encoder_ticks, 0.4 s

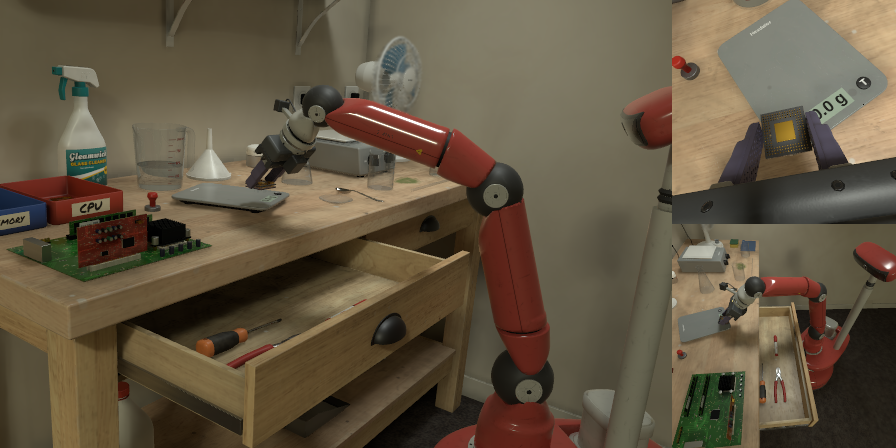R joints 14 10 -8 66 161 -67 29, 561 -256 231, 44 -51 -74, -75 -66 0, 44. Torso joints 190. Camera 651 1012 488, -19 -95 -26, -98 18 7
2203,2158,1962,2796,3883,1286,2383,44,190

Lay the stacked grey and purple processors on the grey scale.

2354,2275,2051,2655,3926,1295,2293,34,190
